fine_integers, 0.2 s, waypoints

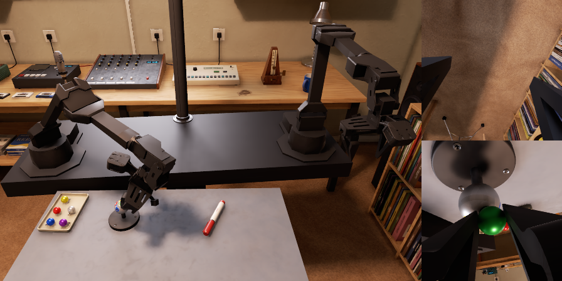R 356 -163 82, -17 -62 -76, 97 -24 -3, 21. L 396 473 233, 1 6 -100, 0 100 6, 66. Camera 977 30 682, -84 7 -54, 8 100 -1
35627,-16259,8194,20534,16291,-7795,2065,39640,47255,23267,61,31295,987,6600

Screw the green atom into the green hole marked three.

35658,-16238,8169,21604,14255,-7183,3071,39597,47259,23296,63,31305,1006,6600
